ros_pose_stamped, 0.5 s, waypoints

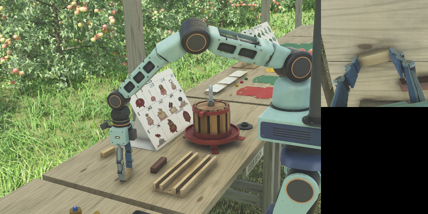R 559 294 830, 0 1 -100, 26 -97 -1, 69. Base. Camera -276 1368 1509, 50 -81 -31, -86 -51 -6
pose: {position: {x: 0.5588, y: 0.2938, z: 0.8305}, orientation: {x: -0.991, y: -0.130, z: -0.002, w: 0.003}}
gripper: {position: 0.0685}
base: {forward: 0.0000, left: 0.0000, turn_left: 0.000}

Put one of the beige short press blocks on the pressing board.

pose: {position: {x: 0.5214, y: 0.2400, z: 0.8826}, orientation: {x: -0.994, y: -0.112, z: 0.000, w: 0.004}}
gripper: {position: 0.0588}
base: {forward: 0.0000, left: -0.0001, turn_left: 0.000}
